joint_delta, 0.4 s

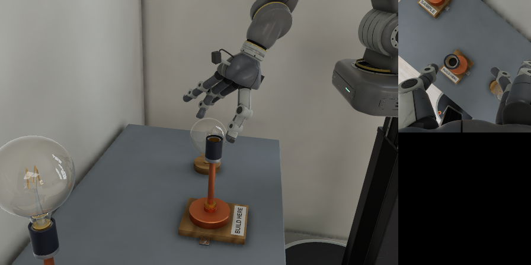R joints -13 16 12 133 -4 3 86, 520 224 279, 41 24 -88, 50 -86 0, 123, tips 0 -73 177, 30 123 159, 0 73 179, -30 121 160. Torso joints 872. Base. Camera 542 1070 656, 2 -90 -44, -100 -4 4

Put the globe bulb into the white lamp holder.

R650514543451501683291522t500488500i500502498m500510500r500503498 B500500500
